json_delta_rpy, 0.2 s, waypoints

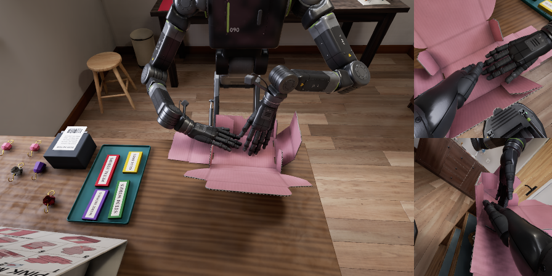R 410 -103 748, 4 33 -94, 14 93 33, 28, tips 55 104 75, 27 144 97, 4 150 106, -18 145 98, -40 123 85. L 371 20 821, -44 -31 -85, -90 14 41, 30, tips 55 -104 75, 27 -144 97, 3 -154 101, -17 -145 97, -40 -122 86. Base. Camera 1008 -70 1454, -67 -8 -74, -7 100 -4

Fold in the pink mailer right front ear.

{"right": {"position": {"x": 0.9, "y": 0.0, "z": -0.7}, "rotation": {"roll": -0.3, "pitch": -0.1, "yaw": 0.1}, "thumb": {"thumb_x": 2.2, "thumb_y": -0.9, "thumb_z": 0.6}, "index": {"index_x": -0.7, "index_y": -0.9, "index_z": 0.6}, "middle": {"middle_x": -0.1, "middle_y": 2.9, "middle_z": -4.8}, "ring": {"ring_x": -0.5, "ring_y": -0.8, "ring_z": 0.7}, "little": {"little_x": -0.2, "little_y": 0.3, "little_z": -0.5}}, "left": {"position": {"x": -6.2, "y": 1.6, "z": -12.5}, "rotation": {"roll": 0.3, "pitch": 5.4, "yaw": -0.6}, "grip": 0.15, "index": {"index_x": 0.1, "index_y": 0.0, "index_z": -0.4}, "middle": {"middle_x": -6.1, "middle_y": 14.1, "middle_z": 12.6}, "ring": {"ring_x": -3.0, "ring_y": 4.0, "ring_z": 4.0}, "little": {"little_x": -0.1, "little_y": 0.4, "little_z": -0.3}}, "base": {"forward": 0.3, "left": 0.7, "turn_left": 0.0}}
